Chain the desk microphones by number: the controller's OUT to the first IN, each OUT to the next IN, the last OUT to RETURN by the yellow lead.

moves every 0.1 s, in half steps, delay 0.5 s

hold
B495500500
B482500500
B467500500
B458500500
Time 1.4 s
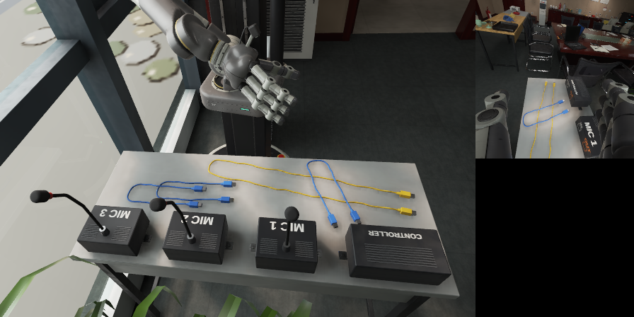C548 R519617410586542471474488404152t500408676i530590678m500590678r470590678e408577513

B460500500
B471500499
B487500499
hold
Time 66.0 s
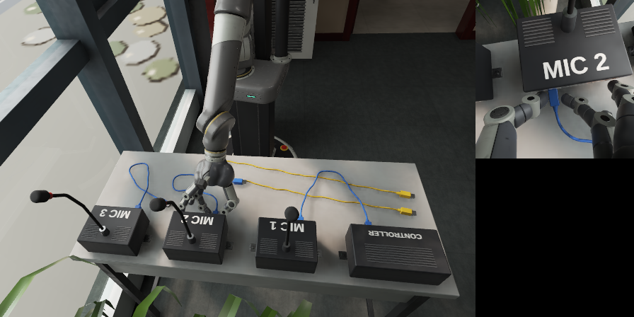C548 R464698373489590457406504533022t500476675i530599674m500522677r470598674e493566470

R545482593517454486500i500508493m500501500r500511492
R553488589516452484500i500504496
R560490586514452482500i500503497r500503498
R566494583510454481500i500503497r500501499
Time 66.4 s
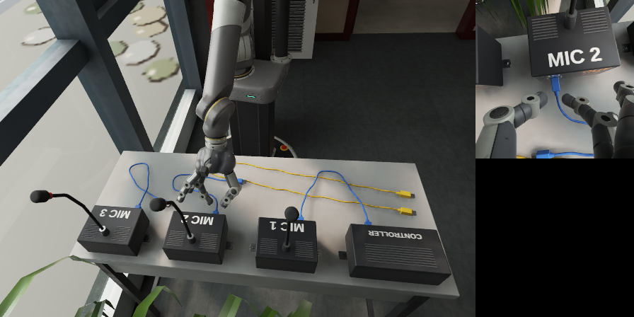C548 R467690382492591458404504528024t500475675i530609669m500523677r470608670e492559480

R571500578504454483500i500503497
R575502576495452489500i500503497r500501498
R580510565487452493500i500503497r500503497
R586524546481452496500i500503497
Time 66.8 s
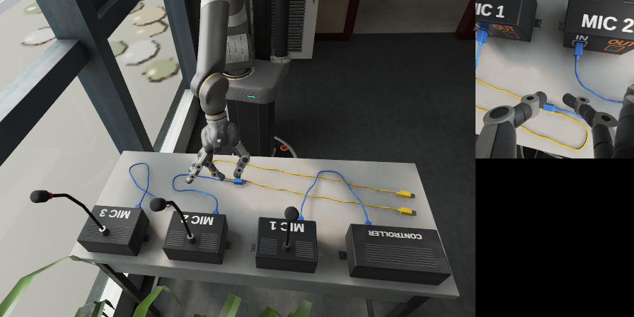C548 R477685402512594468401512496027t500474676i530620661m500524678r470623658e483553496

R571542524482456498500i500503497
R543560505484462498500i500503497
R520558496490474499500r500504496
R506544495496488498500i500505496
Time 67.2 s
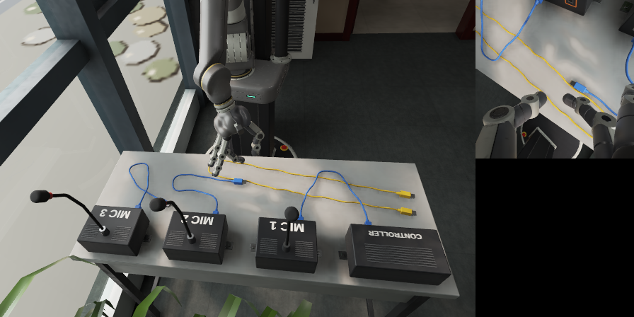C548 R495684422533592477412521458027t500474676i530619662m500524678r470621660e481550507

R500526500
R498516500i500505496
R500510500i500505496r500502498
R502508500i500504496r500503498
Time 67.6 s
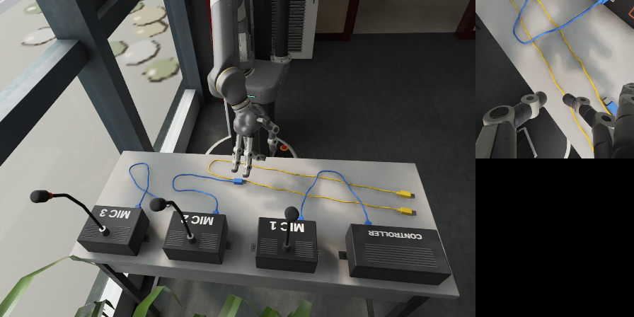C548 R507693427540589477428515433027t500474676i530616664m500524678r470622659e482551500

R505506493r500503497
R515504486i500504496r500503497
R526504477
R537502470
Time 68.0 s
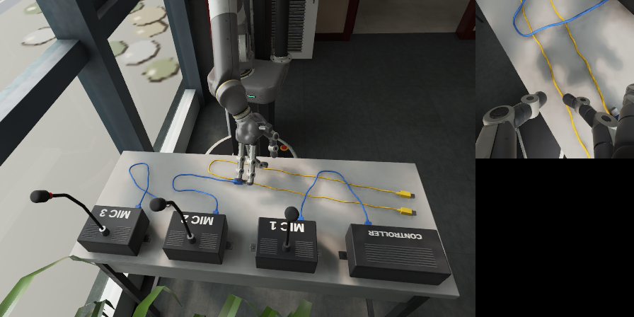C548 R508699426541588477432513428027t500474676i530620661m500524678r470623659e481553493

R542502465r500497502
R544502463r500496503
R540500467
R531500476
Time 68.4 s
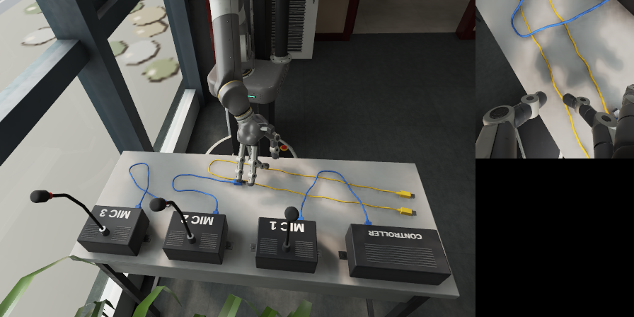C548 R510700424541588477431513429027t500474676i530621661m500524678r470627654e482554490

R519498488r500497503
R507492495r500496503
R502484498r500496504
R500474500r500496504
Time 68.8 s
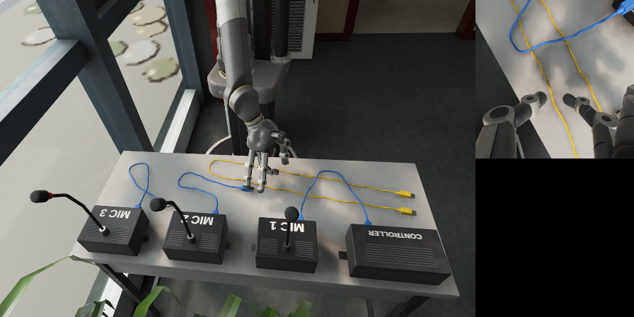C548 R518700418541588477431513429027t500474676i530621660m500524678r470628653e485556487

R483472494500498500500r500499502
R456474481498494502500r500501499
R428482468496484502500
R411492460493472505500
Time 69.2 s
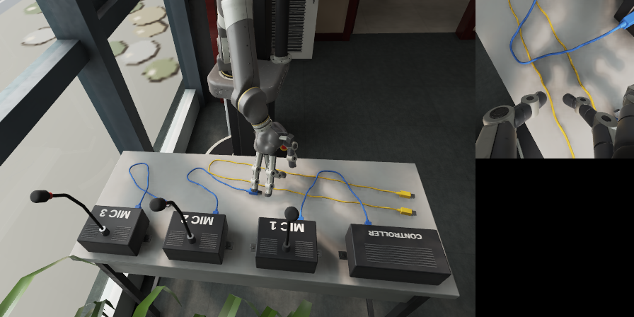C548 R523699414541588477431513429027t500474676i530621660m500524678r470626655e486556485

R400502457491464507500i500505496
R400508457491462507500r500503497
R413514464491468505500i500503497r500503497
R440522473493476505500r500503497
